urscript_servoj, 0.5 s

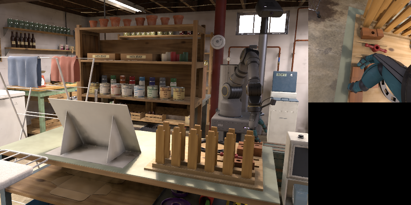R joints -42 30 -29 99 23 47 43, 471 182 111, -36 46 -81, 68 -46 -57, 54, tips 13 6 104, 20 73 105, 5 73 105. Torso joints 583. Base. Camera 1756 144 461, -92 -36 -17, -37 93 1
servoj([-0.7292, 0.5318, -0.4984, 1.7325, 0.4050, 0.8245, 0.7467])
rq_move(83)
set_thumb([0.013, 0.006, 0.104])
set_index([0.020, 0.073, 0.105])
set_middle([0.005, 0.073, 0.105])
set_torso([0.583])
set_base([0.000, 0.000, 0.0000])

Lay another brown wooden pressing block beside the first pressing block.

servoj([-1.1545, 0.6831, -0.7874, 1.6726, 0.1187, 1.1104, 1.6927])
rq_move(82)
